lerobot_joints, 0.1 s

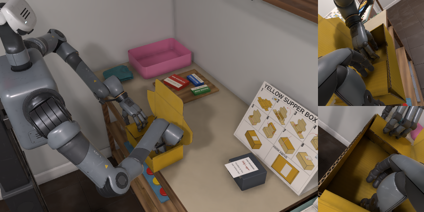R joints 19 29 -36 92 64 -68 -56, 488 -86 20, 0 -2 -100, 3 100 -2, 34, tips 17 22 123, 26 73 125, 6 71 125, -15 73 121. L joints 45 68 -88 121 40 -18 18, 437 87 89, 5 -9 -99, -41 90 -10, 66, tips 16 -5 123, 27 -88 125, 6 -86 124, -16 -89 121. Torso joints 767. Base. Camera 38 -1065 1123, 34 72 -61, 88 -46 -6
{"right_j1.pos": 18.8, "right_j2.pos": 28.7, "right_j3.pos": -36.2, "right_j4.pos": 91.7, "right_j5.pos": 63.6, "right_j6.pos": -68.1, "right_j7.pos": -56.3, "right_grip.pos": 35, "right_thumb_x.pos": 16.8, "right_thumb_y.pos": 21.6, "right_thumb_z.pos": 123.4, "right_index_x.pos": 25.9, "right_index_y.pos": 72.9, "right_index_z.pos": 124.9, "right_middle_x.pos": 5.6, "right_middle_y.pos": 71.2, "right_middle_z.pos": 124.7, "right_ring_x.pos": -14.9, "right_ring_y.pos": 72.6, "right_ring_z.pos": 120.5, "left_j1.pos": 45.1, "left_j2.pos": 68.4, "left_j3.pos": -87.8, "left_j4.pos": 120.5, "left_j5.pos": 40.1, "left_j6.pos": -18.4, "left_j7.pos": 17.7, "left_grip.pos": 68, "left_thumb_x.pos": 16.3, "left_thumb_y.pos": -5.3, "left_thumb_z.pos": 123.5, "left_index_x.pos": 27.4, "left_index_y.pos": -88.3, "left_index_z.pos": 124.5, "left_middle_x.pos": 5.6, "left_middle_y.pos": -86.4, "left_middle_z.pos": 123.6, "left_ring_x.pos": -16.3, "left_ring_y.pos": -88.9, "left_ring_z.pos": 121.0, "t1.pos": 766.9, "forward.pos": 0.0, "left.pos": 0.0, "turn_left.pos": 0.0}

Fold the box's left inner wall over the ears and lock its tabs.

{"right_j1.pos": 19.1, "right_j2.pos": 28.1, "right_j3.pos": -37.3, "right_j4.pos": 89.9, "right_j5.pos": 62.5, "right_j6.pos": -67.5, "right_j7.pos": -56.5, "right_grip.pos": 40, "right_thumb_x.pos": 17.0, "right_thumb_y.pos": 21.7, "right_thumb_z.pos": 123.4, "right_index_x.pos": 26.8, "right_index_y.pos": 80.1, "right_index_z.pos": 126.0, "right_middle_x.pos": 5.6, "right_middle_y.pos": 72.6, "right_middle_z.pos": 124.7, "right_ring_x.pos": -15.3, "right_ring_y.pos": 72.9, "right_ring_z.pos": 120.5, "left_j1.pos": 60.4, "left_j2.pos": 65.8, "left_j3.pos": -104.5, "left_j4.pos": 114.2, "left_j5.pos": 56.0, "left_j6.pos": -1.6, "left_j7.pos": 5.0, "left_grip.pos": 70, "left_thumb_x.pos": 16.1, "left_thumb_y.pos": -5.7, "left_thumb_z.pos": 123.5, "left_index_x.pos": 27.6, "left_index_y.pos": -87.8, "left_index_z.pos": 124.3, "left_middle_x.pos": 5.6, "left_middle_y.pos": -88.5, "left_middle_z.pos": 124.3, "left_ring_x.pos": -16.6, "left_ring_y.pos": -89.1, "left_ring_z.pos": 121.1, "t1.pos": 766.2, "forward.pos": 0.0, "left.pos": 0.0, "turn_left.pos": 0.0}
